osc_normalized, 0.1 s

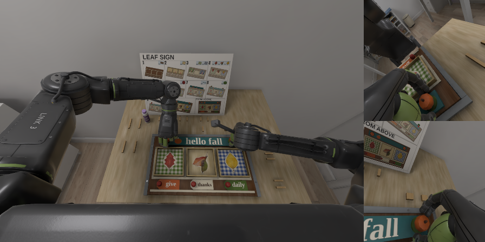R 372 -231 847, -1 1 -100, 85 -53 -1, 41, tips 15 19 124, 24 74 125, 6 74 125, -10 41 62, -21 39 57. L 377 70 849, 2 1 -100, 99 -11 2, 41, tips 15 -19 124, 24 -75 126, 6 -75 125, -10 -40 62, -21 -39 58. Base. Head 0 56. Camera 95 -2 1405, 56 0 -83, 0 -100 0

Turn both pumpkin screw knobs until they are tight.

[-0.005, 0.000, -0.005, 0.011, 0.006, 0.330, 0.17, -0.001, 0.009, 0.000, 0.000, 0.000, 0.000, 0.000, 0.000, 0.000, 0.000, 0.000, 0.000, -0.003, -0.002, 0.008, -0.003, -0.001, 0.000, 0.000, 0.000, 0.308, 0.14, 0.000, 0.000, 0.000, 0.000, 0.000, 0.000, 0.000, 0.000, 0.000, 0.000, 0.000, 0.000, 0.000, 0.000, 0.000, 0.000, 0.000, 0.000, 0.000, 0.000]
